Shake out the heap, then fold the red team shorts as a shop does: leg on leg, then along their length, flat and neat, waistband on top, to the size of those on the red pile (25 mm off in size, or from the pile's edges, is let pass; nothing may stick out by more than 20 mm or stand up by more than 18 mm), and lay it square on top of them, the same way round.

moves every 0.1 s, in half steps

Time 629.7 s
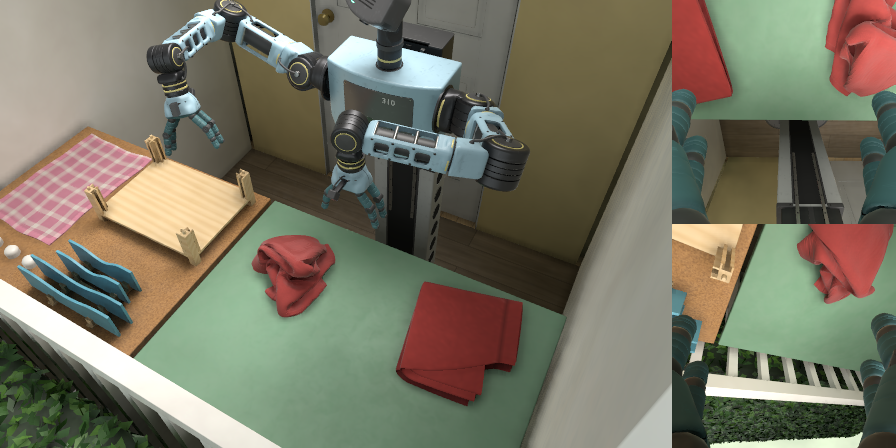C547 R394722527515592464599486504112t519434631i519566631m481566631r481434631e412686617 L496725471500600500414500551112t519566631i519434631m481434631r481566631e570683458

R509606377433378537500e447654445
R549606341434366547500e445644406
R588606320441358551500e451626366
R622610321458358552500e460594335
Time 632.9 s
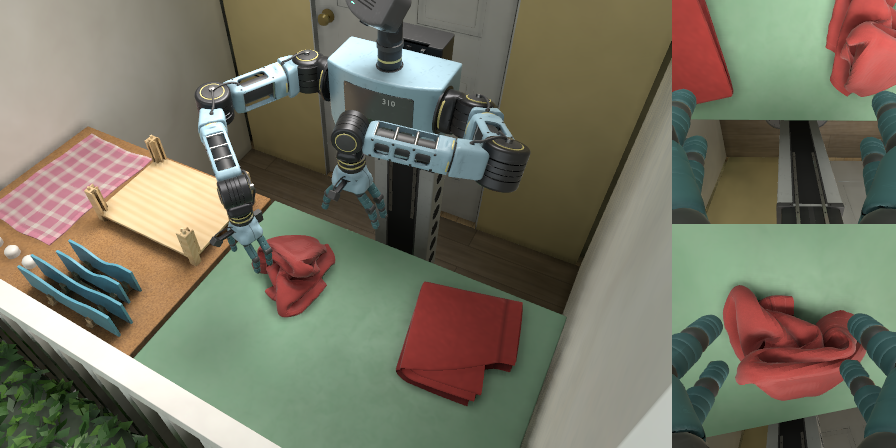C547 R429767474500600500434500575079t519454631i519548631m481548631r481452631e409704548 L496725470500600500414500551112t519566631i519434631m481434631r481566631e570683458

R495518527500548500500t500512500i500489500m500489500r500511500
R495520530500550500500t500512500i500489500m500489500r500511500
R495520530500550500500t500510500i500489500m500489500r500511500
R492520530500552500500t500505500i500494500m500494500r500506500
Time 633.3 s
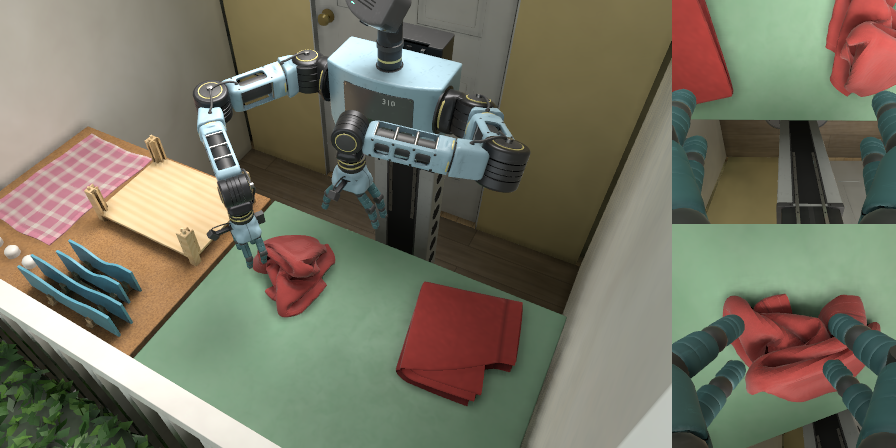C547 R428770478500600500456500590052t519468631i519536631m481535631r481464631e407705552 L496725470500600500414500551112t519566631i519434631m481434631r481566631e570683458

R494518528500552500500t500503500i500495500m500495500r500505500
R495518530500552500500t500502499i500497499m500497499r500503499
R495518530500552500500t500507499i500490498m500490498r500510498
R494520531501552499500t500502499i500496499m500496499r500504499
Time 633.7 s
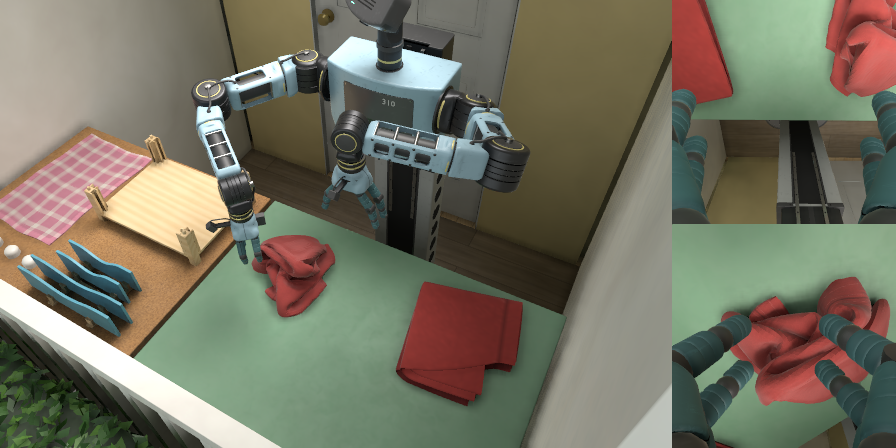C547 R427773483500600500482500598041t519472631i519529631m481529631r481471631e406706555 L496725470500600500414500551112t519566631i519434631m481434631r481566631e570683458

R492520530501552499500t500499500i500500501m500500501r500500501
R494520531500552500500t500497501i500502501m500502501r500498501e493502518
R495520530500552500500
R495520530500552500500
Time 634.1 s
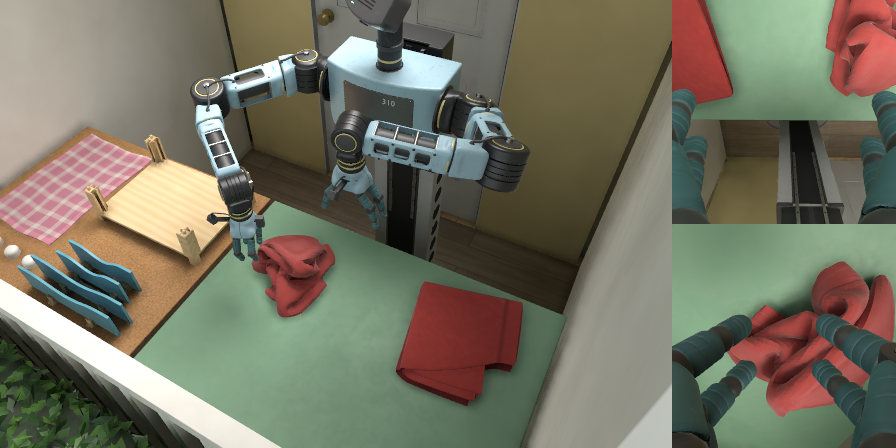C547 R426776487500600500511500599041t519471631i519529631m481529631r481471631e404707559 L496725470500600500414500551112t519566631i519434631m481434631r481566631e570683458

R494520528500552500500
R494520528500550500500
R494520528500550500500
R495520530500552500500
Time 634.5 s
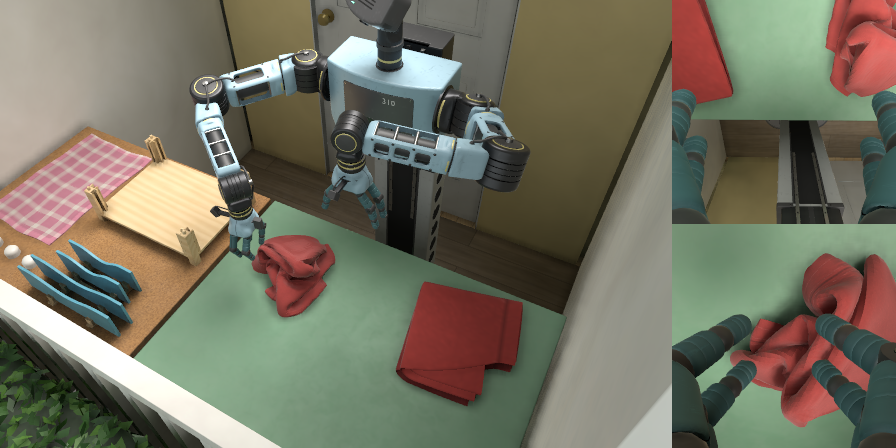C547 R425780491500600500538500593042t519471631i519529631m481529631r481471631e403708563 L496725471500600500414500551112t519566631i519434631m481434631r481566631e570683458

R495520530500552500500
R494518531500552500500
R494518531500552500500
R495518530501552499500
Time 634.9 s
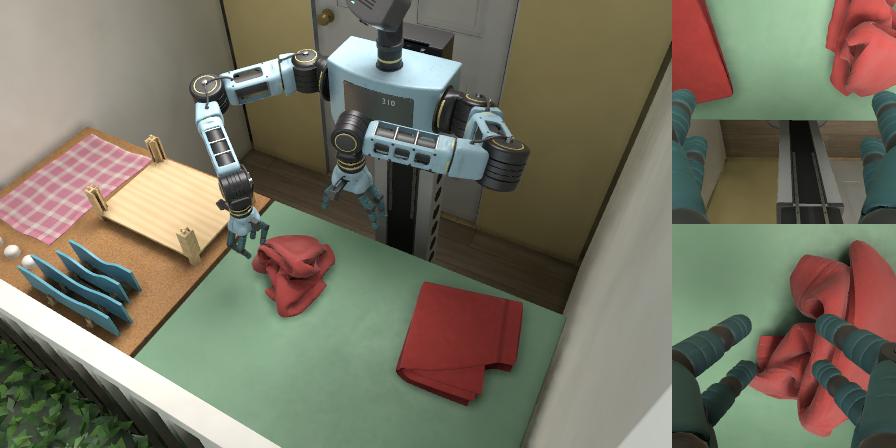C547 R424783496500600500562500578042t519471631i519529631m481529631r481471631e402709567 L496725471500600500414500551112t519566631i519434631m481434631r481566631e570683458

R495520530501552499500
R494520528500552500500
R494520528500552500500
R495520530500552500500
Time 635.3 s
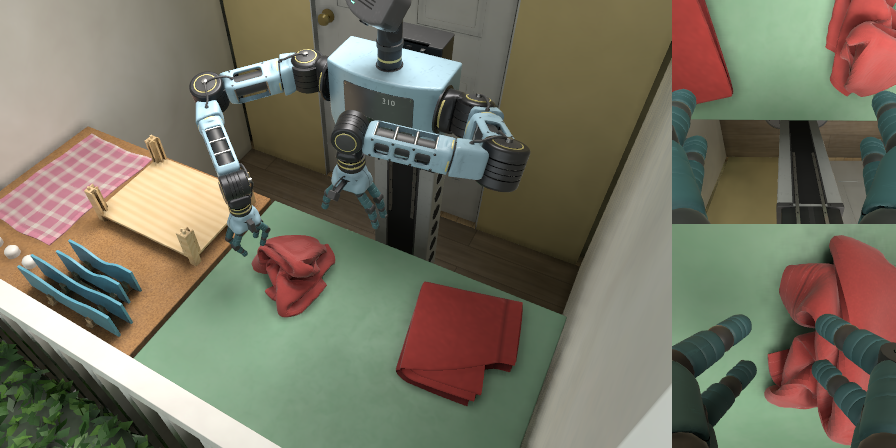C547 R422786500500600500582500558042t519471631i519529631m481529631r481471631e401710571 L496725471500600500414500551112t519566631i519434631m481434631r481566631e570683458

R495518530501550501500e497502520
R495518527500548500500e497500520
R495516524500544500500
R497514523500538500500
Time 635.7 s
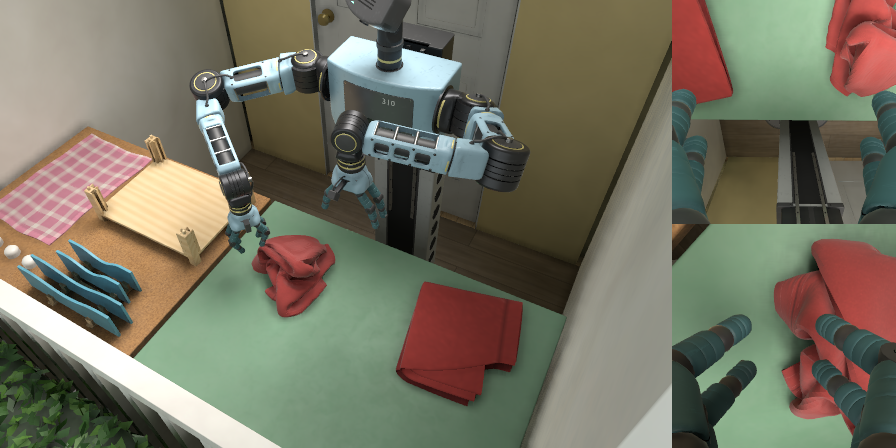C547 R421789504500600500594500534042t519471631i519529631m481529631r481471631e401711574 L496725471500600500414500551112t519566631i519434631m481434631r481566631e570683458

R497510517500532500500
R497508514500524500500
R500506508500516500500
hold
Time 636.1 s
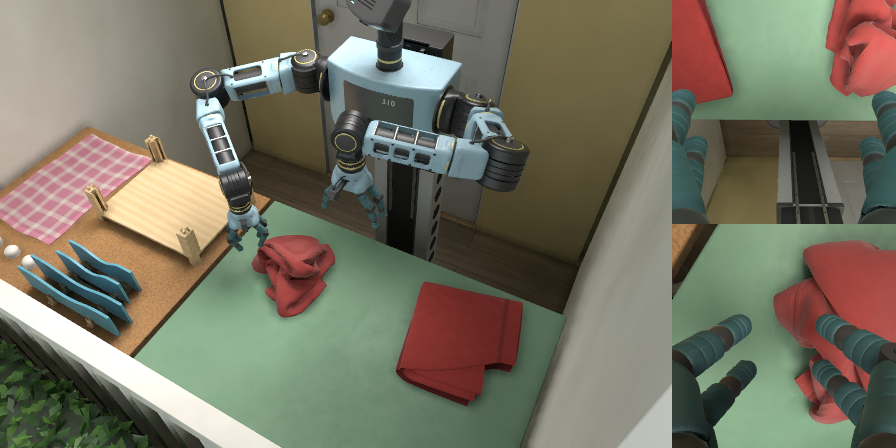C547 R421791506500600500598500520042t519471631i519529631m481529631r481471631e400711576 L496725471500600500414500551112t519566631i519434631m481434631r481566631e570683458

R503500503
hold
hold
R503498500500494500500t500503499i500497499m500497499r500503499
R503498497499488499500t500508499i500489498m500489498r500511498
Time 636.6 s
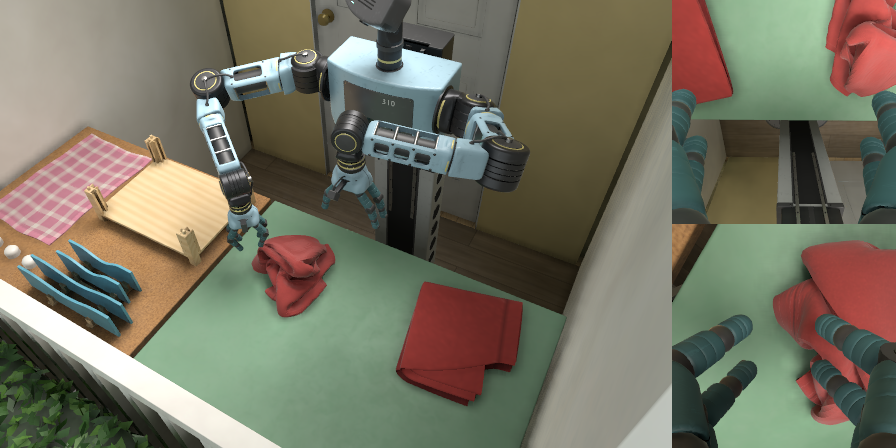C547 R421791507500600500598500520038t519473631i519527631m481527631r481473631e400712577 L496725471500600500414500551112t519566631i519434631m481434631r481566631e570683458

R502498493497480500500t500503499i500496499m500496499r500504499
R502500490496472499500t500507499i500489498m500489498r500511498
R502500487493464498500t500498501i500503501m500503501r500497501
R502500484492458497500
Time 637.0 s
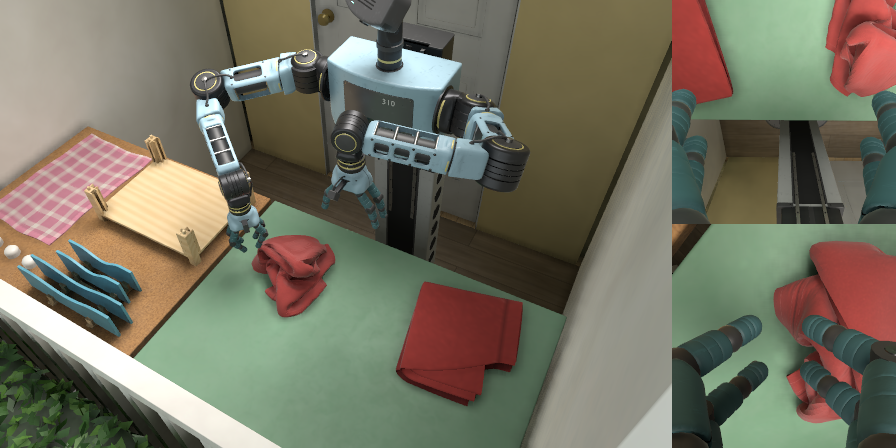C547 R421791505501600498594499534028t519477631i519521630m481521630r481479630e400712576 L496725471500600500414500551112t519566631i519434631m481434631r481566631e570683458

R503498483490452498500
R503498480490450498500
R503498480490448498500
R503500480489448497500
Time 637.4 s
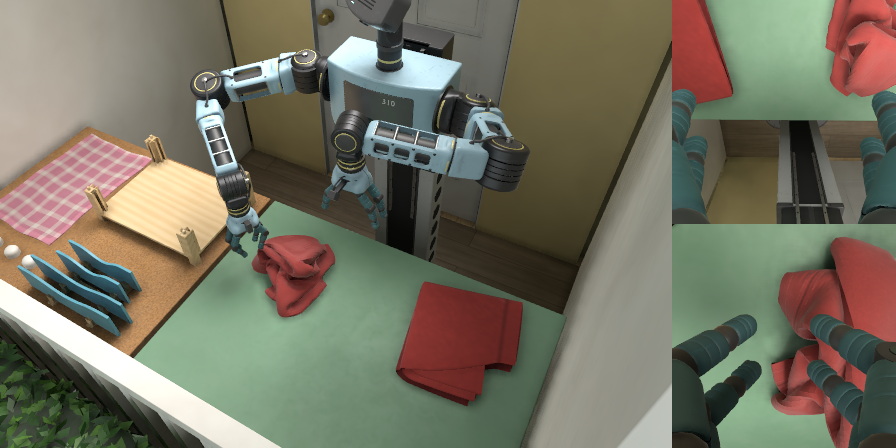C547 R421791502504600493581501558034t519475631i519525631m481525631r481475631e401712576 L496725471500600500414500551112t519566631i519434631m481434631r481566631e570683458

R503500480489448497500
R503500480489448497500
R505500479490448498500e502500487
R505500479490448498500e502500487
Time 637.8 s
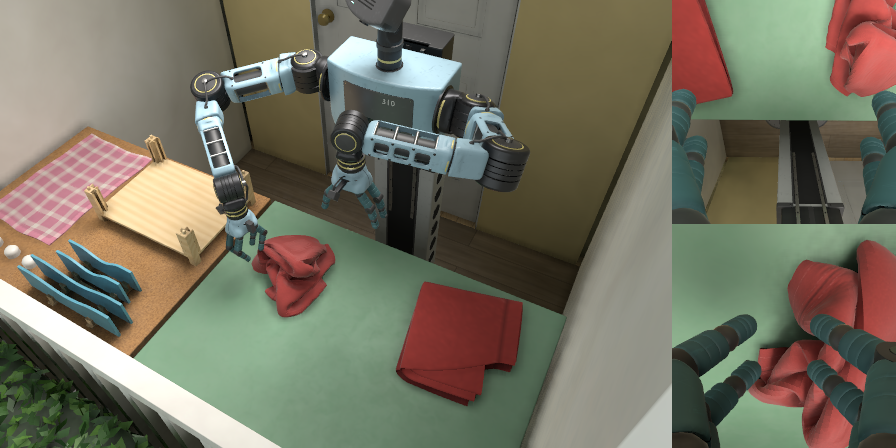C547 R421791498508599490562503578034t519475631i519525631m481525631r481475631e401713575 L496725471500600500414500551112t519566631i519434631m481434631r481566631e570683458

R505500479490448498500e502498484
R505500479489448497500
R505500479489448497500
R505500479489448497500
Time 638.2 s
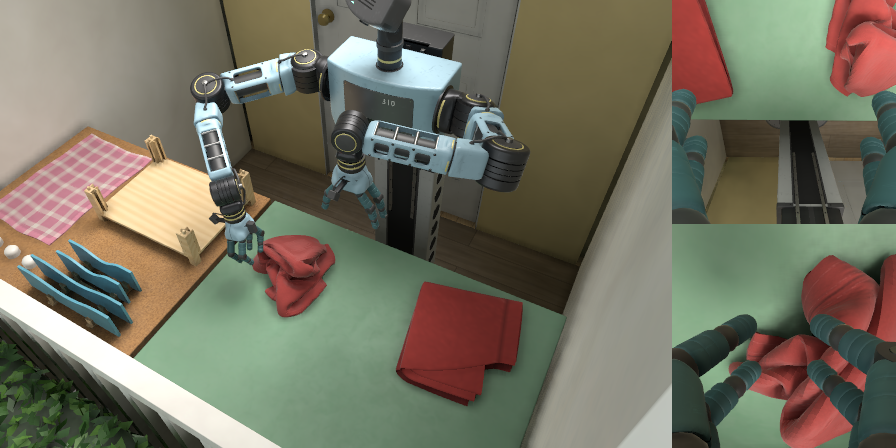C547 R422792495513598487538507592034t519475631i519525631m481525631r481475631e401712573 L496725471500600500414500551112t519566631i519434631m481434631r481566631e570683458

R506500480486448500500
R506502480484450501500
R507504479480452502500
R507506479477452502500
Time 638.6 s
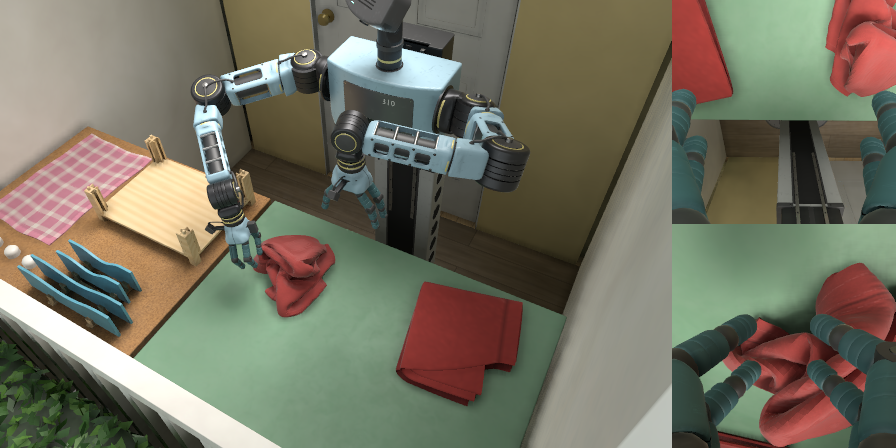C547 R423792491517597483512515598034t519475631i519525631m481525631r481475631e401714572 L496725471500600500414500551112t519566631i519434631m481434631r481566631e570683458

R507508479477452502500
R506510480477452502500
R507512479477452502500
R506514477477452502500
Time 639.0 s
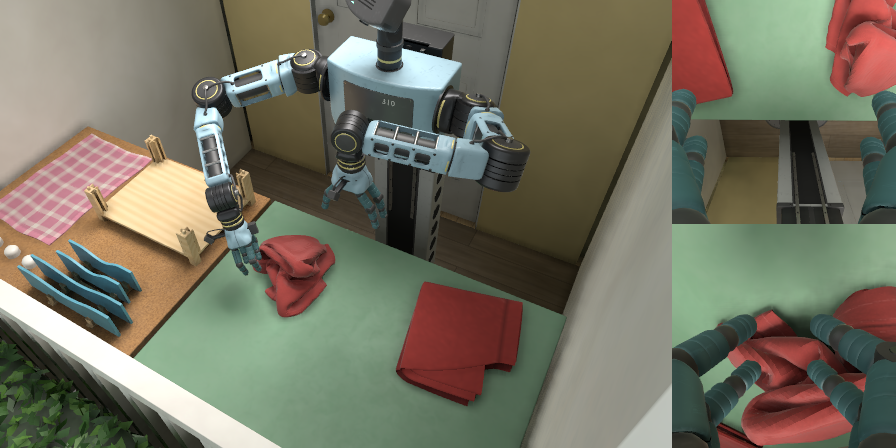C547 R424794487521595477486527595034t519475631i519525631m481525631r481475631e401715572 L496725471500600500414500551112t519566631i519434631m481434631r481566631e570683458

R506514477476452501500
R507516479476452501500
R507518479475452502500
R507520479476452504500
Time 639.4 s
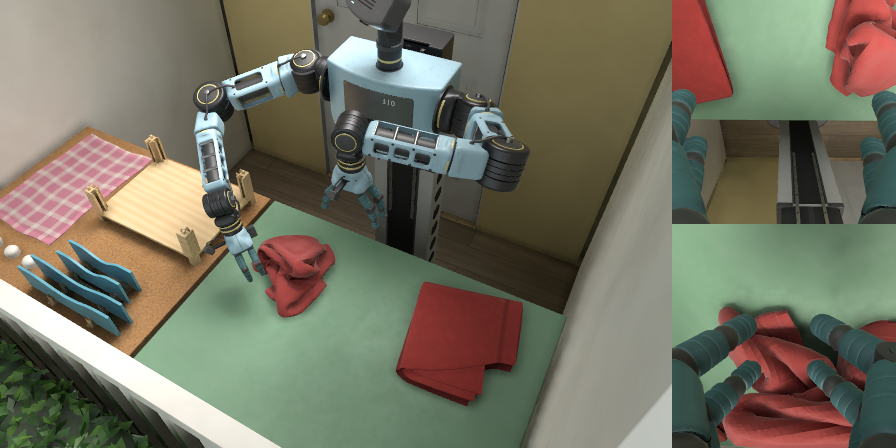C547 R425797484528592471462538584034t519475631i519525631m481525631r481475631e402718571 L496725471500600500414500551112t519566631i519434631m481434631r481566631e570683458

R507520479476454504500
R507520479477454502500
R506518480480458502500
R507516482483464503500
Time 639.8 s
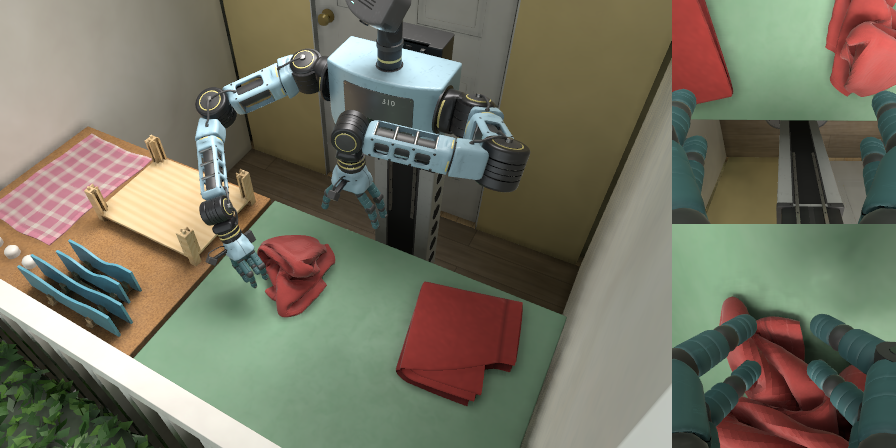C547 R426800480534588468443546568034t519475631i519525631m481525631r481475631e403722569 L496725471500600500414500551112t519566631i519434631m481434631r481566631e570683458

R507514487486472503500
R506510489487478501500
hold
hold
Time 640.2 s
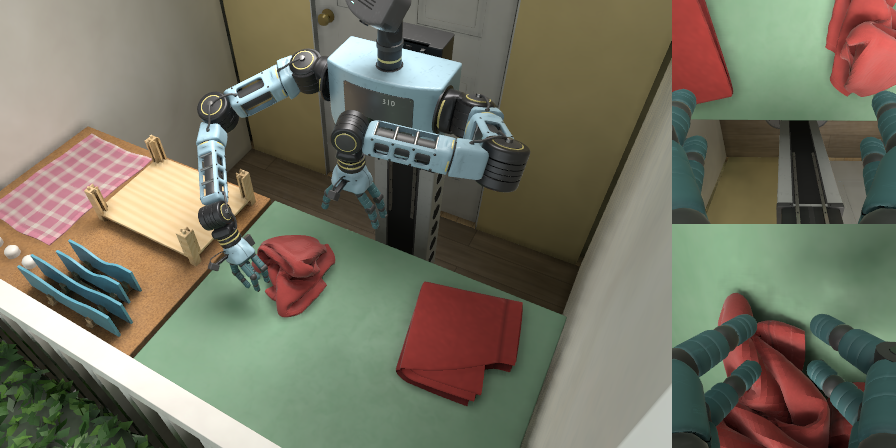C547 R426802478538587467435550558034t519475631i519525631m481525631r481475631e404724567 L496725471500600500414500551112t519566631i519434631m481434631r481566631e570683458

hold
hold
hold
R506512500
R510524499
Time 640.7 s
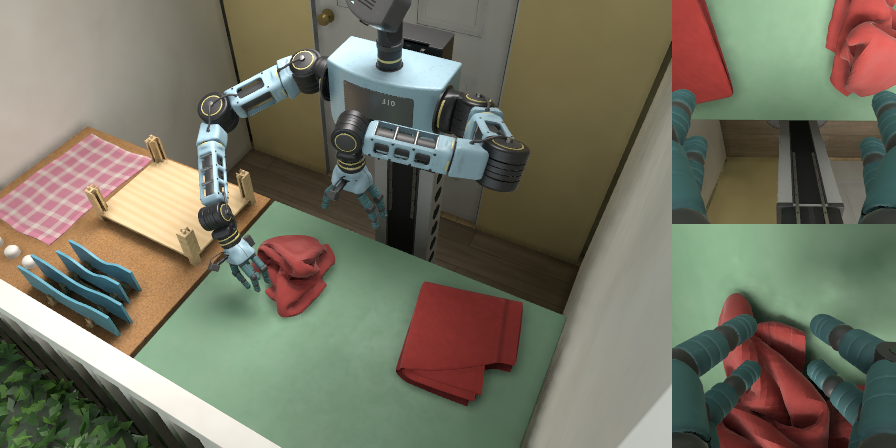C547 R427802478538587467435550557034t519475631i519525631m481525631r481475631e405724567 L496725471500600500414500551112t519566631i519434631m481434631r481566631e570683458

R513536496
R514540497e510514479
R513538496
R511532497
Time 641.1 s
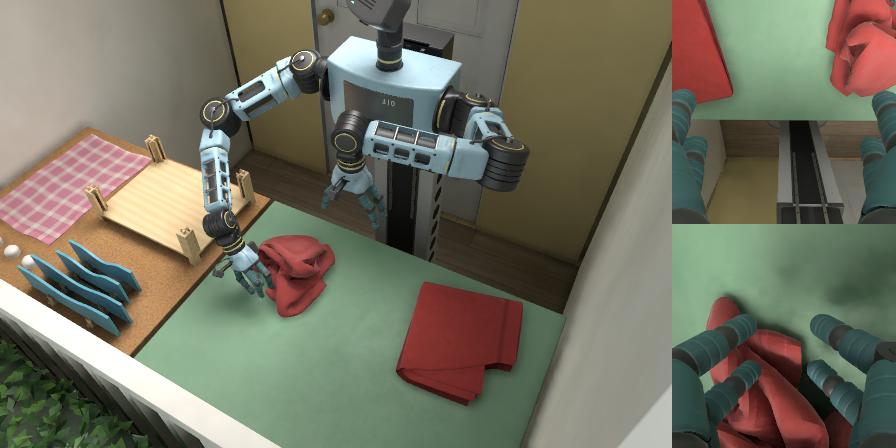C547 R428809477538587467435550557034t519475631i519525631m481525631r481475631e406727565 L496725470500600500414500551112t519566631i519434631m481434631r481566631e570683458

R509524497
R506516500t500501500i500499500m500499500r500501500
R506510500t500505499i500494499m500494499r500506499
R507506499t500505500i500496500m500496500r500504500
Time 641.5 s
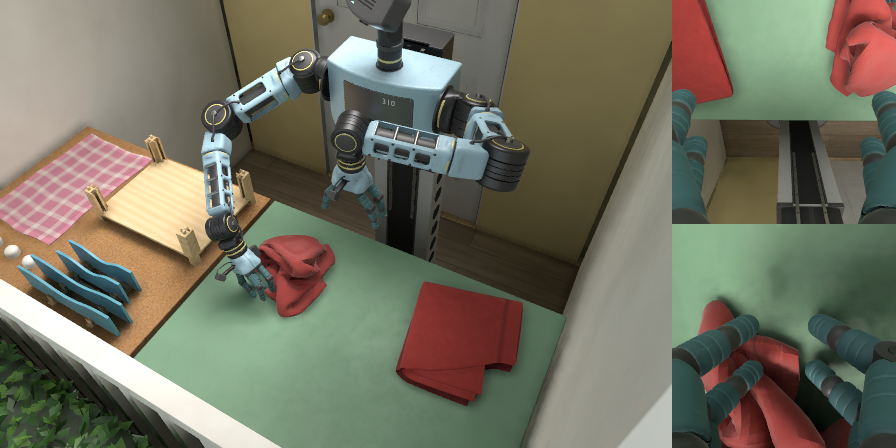C547 R429811477538587467435550557029t519477631i519522631m481522631r481478631e407728563 L496725471500600500414500551112t519566631i519434631m481434631r481566631e570683458

Rt500507498i500491498m500491498r500509498
R506502497t500504500i500497500m500497500r500503500
R506502497t500504499i500495499m500495499r500505499
R506502497t500508498i500487496m500487496r500513496
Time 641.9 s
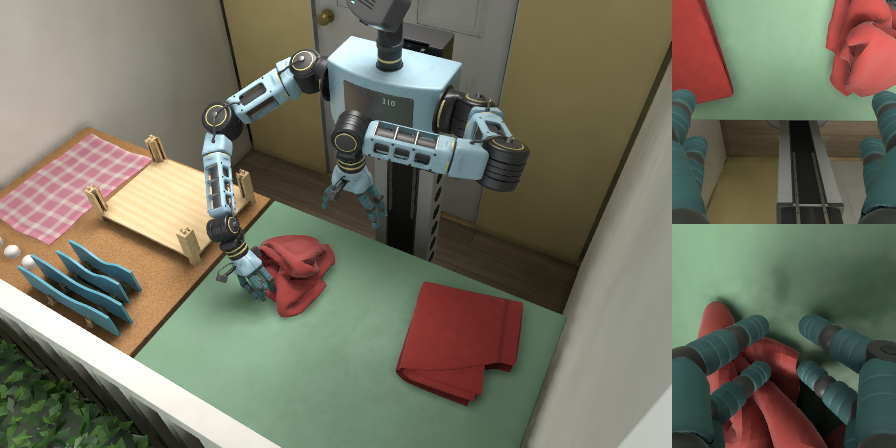C547 R430812476538587467435550557017t519483630i519517630m481517630r481483630e407729563 L496725471500600500414500551112t519566631i519434631m481434631r481566631e570683458

R506502497t500501500i500499500m500499500r500501500
R507502499t500506499i500492498m500491498r500508498
R509502497t500500502i500502503m500502503r500498503
R509502497t500502499i500496499m500496499r500504499
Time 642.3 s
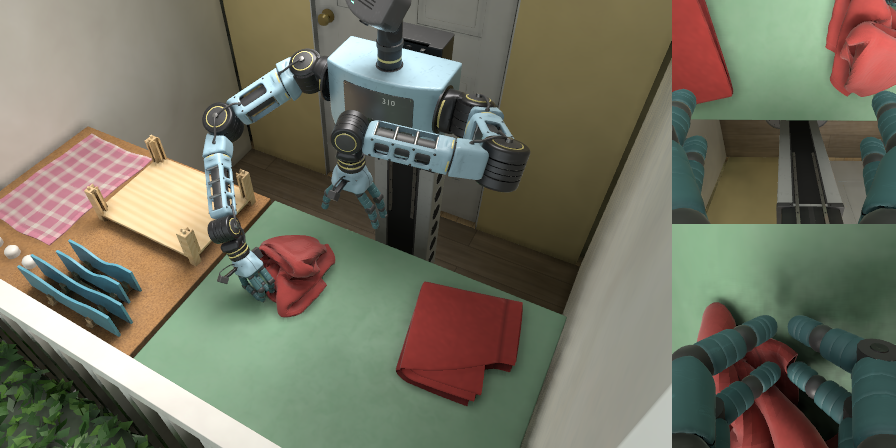C547 R431813476538587467435550557007t519488630i519511629m481511630r481489629e408729562 L496725471500600500414500551112t519566631i519434631m481434631r481566631e570683458

R507502496t500501501i500501502m500501502r500499502
R506502497t500503499i500496499m500495499r500504499
R506502497t500510497i500486494m500486494r500514494
R506502497t500502501i500498501m500498501r500502501
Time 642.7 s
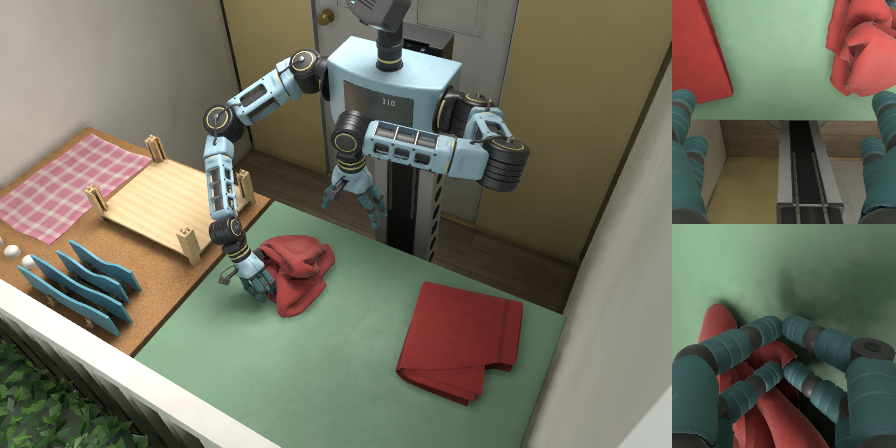C547 R431813475538587467435550557000t519493629i519505628m481507629r481492629e408729561 L496725471500600500414500551112t519566631i519434631m481434631r481566631e570683458

Rt500500502i500501503m500504502r500496502
Rt500501502i500501503
Rt500504501i500498501
Rt500505500i500496500
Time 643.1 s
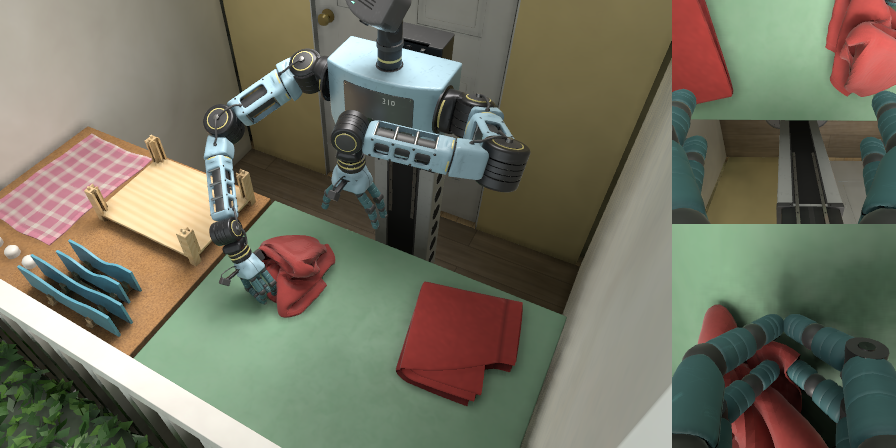C547 R432813475538587467435550557000t519493632i519507631m481510631r481489631e408730561 L496725471500600500414500551112t519566631i519434631m481434631r481566631e570683458

Rt500506500i500495500
Rt500506499i500494499
Rt500505498i500493497m500496499r500504499
Rt500514492i500479489m500482492r500518492
Rt500522486i500468478m500471483r500529483
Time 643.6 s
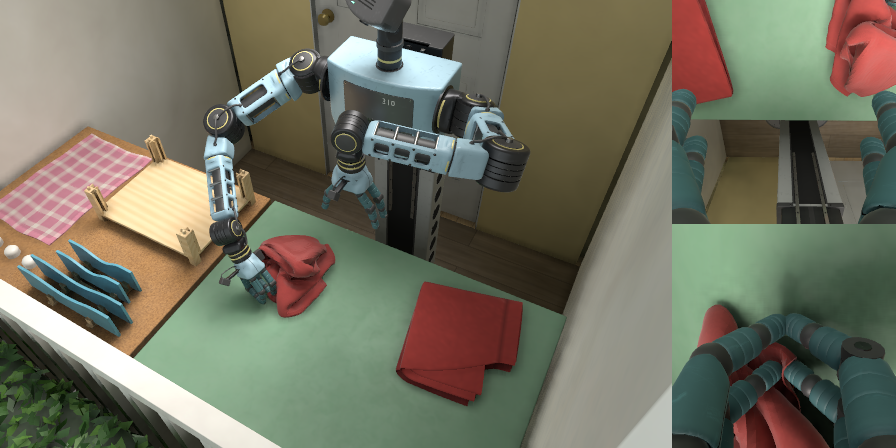C547 R432813475538587467435550557000t519497631i519507632m481507630r481491630e408730561 L496725471500600500414500551112t519566631i519434631m481434631r481566631e570683458

Rt500525483i500463472m500469478r500532478
R501498501t500524484i500463473
R499496499503500503500i500464473
R497492494504500504500m500469479
R493488490506500506500
R492482486508500509500
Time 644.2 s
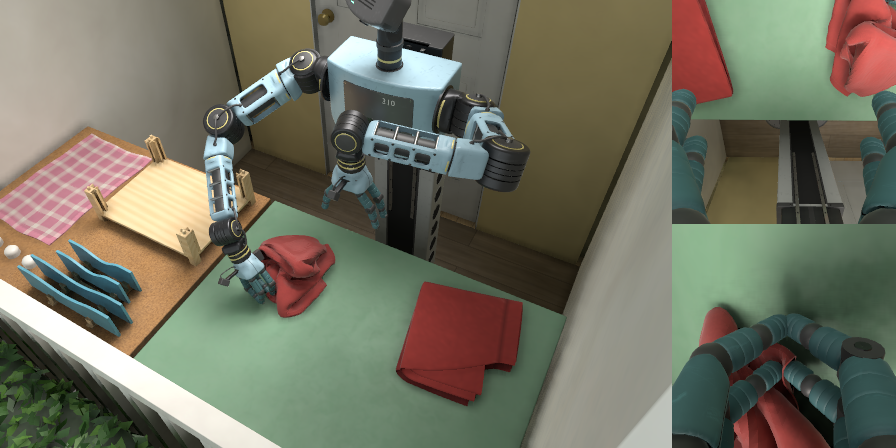C547 R431813474536588469434548558000t519497631i519506632m481507630r481492630e409729560 L496725471500600500414500551112t519566631i519434631m481434631r481566631e570683458

R490476484510500510500
R489470483511498514500
R490466484512498516500
R492462486512500516500
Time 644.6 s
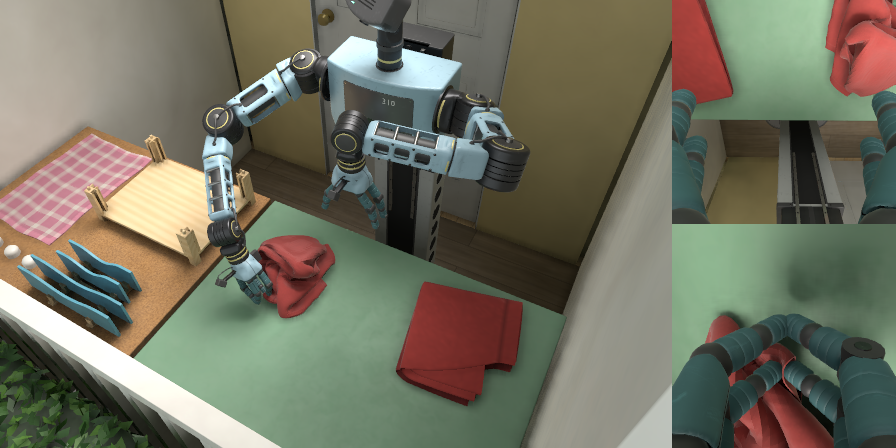C547 R429809472531591474431540560000t519497631i519506632m481507630r481492630e409726556 L496725471500600500414500551112t519566631i519434631m481434631r481566631e570683458

R496458490511504514500
R499456496511506514500
R503452500508508514500
R504450501508510514500
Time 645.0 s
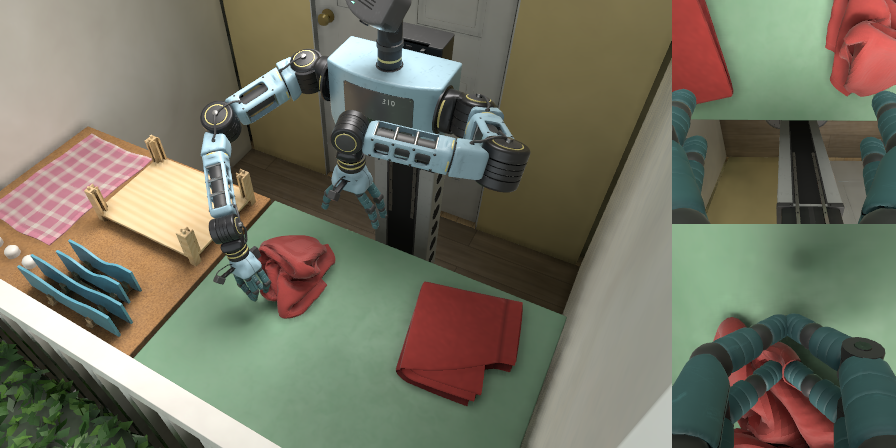C547 R428803470523595479430531564000t519497631i519506632m481507630r481492630e409721553 L496725470500600500414500551112t519566631i519434631m481434631r481566631e570683458

R504446501507510513500
R504444501507512513500
R506438503507512513500
R506436503507512513500
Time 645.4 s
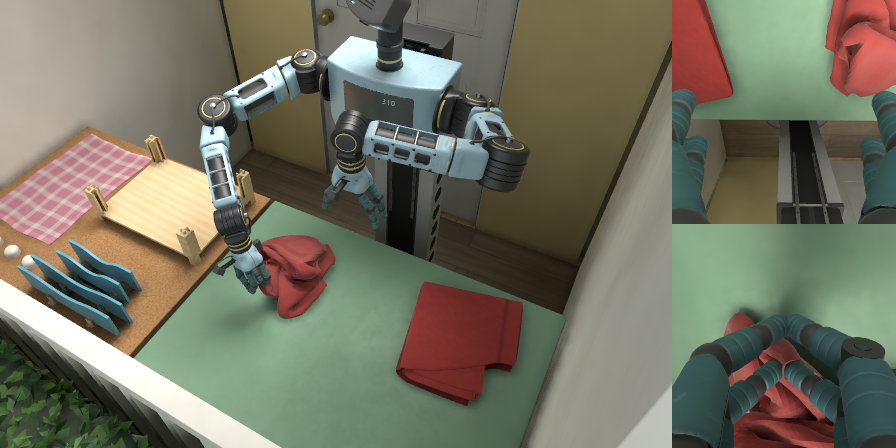C547 R428794471515597481432524569000t519497631i519506632m481507630r481492630e408716553 L496725470500600500414500551112t519566631i519434631m481434631r481566631e570683458

R504438504505510511500
R504444504505508511500
R504454504506506509500
R504464504504506507500r500531479
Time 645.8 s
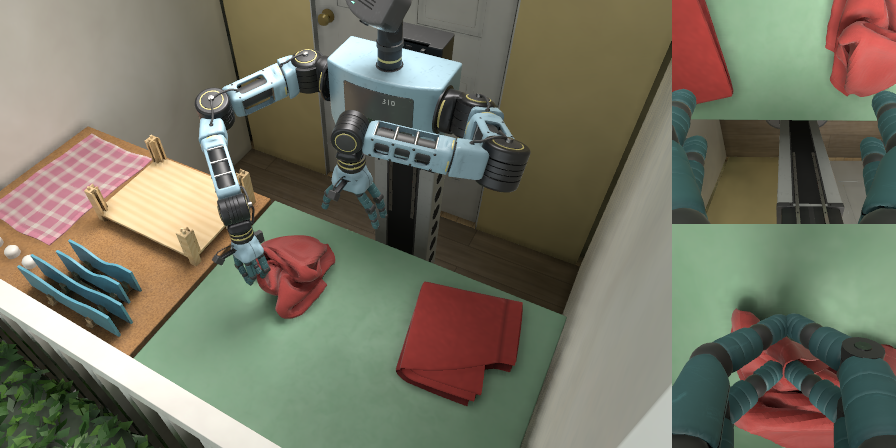C547 R429786471508598483434518573000t519497631i519506632m481507630r481492630e407711552 L496725471500600500414500551112t519566631i519434631m481434631r481566631e570683458

R504476504
R503486503501502501500
R503494503
hold
